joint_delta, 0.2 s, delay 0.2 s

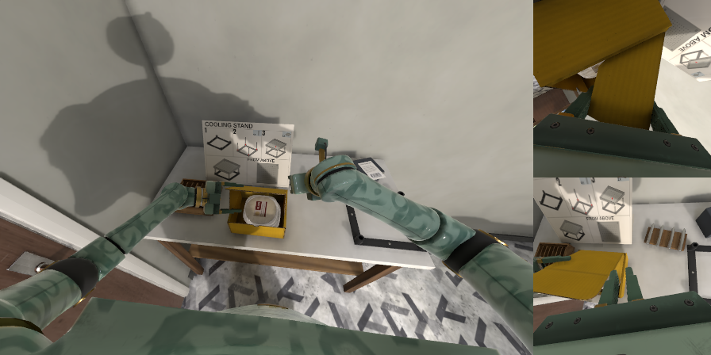R joints 49 27 -62 122 61 -111 91, 453 -61 294, 60 18 -78, 29 -96 0, 14. L joints 20 35 -33 79 125 -58 66, 473 149 152, 32 -87 -37, 76 0 65, 83. Torso joints 488. Base. Head 6 49. Camera 104 7 703, 66 7 -75, 10 -99 0

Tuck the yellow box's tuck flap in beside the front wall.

R585346471373590460484500 L501500499501498500501494 B500500500 E499500
